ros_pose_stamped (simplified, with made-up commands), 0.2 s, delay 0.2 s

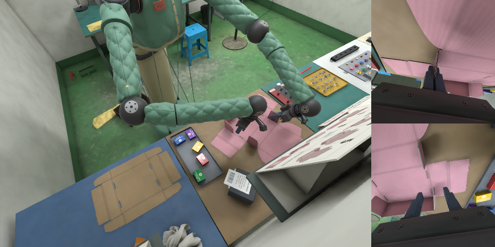R 799 -159 112, -17 2 -99, 3 -100 -2, 50. L 878 77 36, -62 -4 -78, -2 -100 7, 2. Base. Camera 990 -685 905, -45 37 -81, 73 68 -9
right_pose: {position: {x: 0.7992, y: -0.1588, z: 0.1122}, orientation: {x: -0.996, y: -0.015, z: 0.085, w: 0.010}}
right_gripper: {position: 0.0500}
left_pose: {position: {x: 0.8784, y: 0.0768, z: 0.0361}, orientation: {x: 0.944, y: -0.020, z: -0.328, w: 0.028}}
left_gripper: {position: 0.0022}
base: {forward: 0.0000, left: 0.0000, turn_left: 0.000}

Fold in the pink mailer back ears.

right_pose: {position: {x: 0.7991, y: -0.1584, z: 0.1123}, orientation: {x: -0.996, y: -0.015, z: 0.085, w: 0.010}}
left_pose: {position: {x: 0.8759, y: 0.0769, z: 0.0371}, orientation: {x: 0.959, y: -0.023, z: -0.282, w: 0.029}}
left_gripper: {position: 0.0001}
base: {forward: -0.0001, left: 0.0001, turn_left: 0.000}
